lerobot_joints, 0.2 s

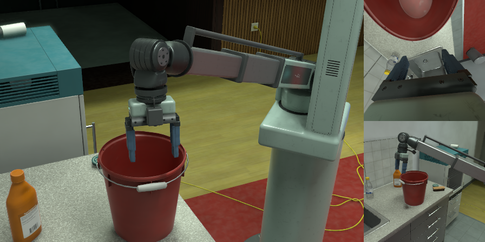R joints -78 110 220 239 8 -104 -47, 218 907 305, -10 13 -99, -80 -60 0, 85. Camera -193 1698 863, 35 -81 -47, -91 -41 2
{"j1.pos": -77.7, "j2.pos": 110.4, "j3.pos": 219.8, "j4.pos": 239.4, "j5.pos": 7.7, "j6.pos": -104.1, "j7.pos": -46.9, "grip.pos": 90}

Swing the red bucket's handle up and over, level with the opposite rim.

{"j1.pos": -77.7, "j2.pos": 110.3, "j3.pos": 219.2, "j4.pos": 238.7, "j5.pos": 7.7, "j6.pos": -103.8, "j7.pos": -49.4, "grip.pos": 90}
